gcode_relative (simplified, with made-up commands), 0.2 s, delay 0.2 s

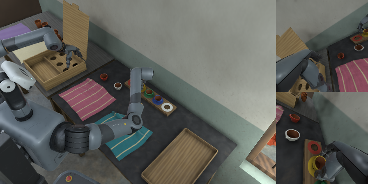R 742 -179 853, -1 0 -100, 81 59 -1, 45, tips 17 14 124, 26 77 125, 6 76 125, -15 70 121. L 578 210 1037, 0 0 -100, -100 0 0, 96, tips 17 13 122, 29 -106 123, 6 -107 125, -18 -107 121. Base. Camera -239 -650 1945, 61 31 -73, 45 -89 0

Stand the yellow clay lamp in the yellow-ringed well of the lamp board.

T1 G91 G1 X0.4 Y0.0 Z-4.6 A0.0 B0.0 C0.0 S30.3
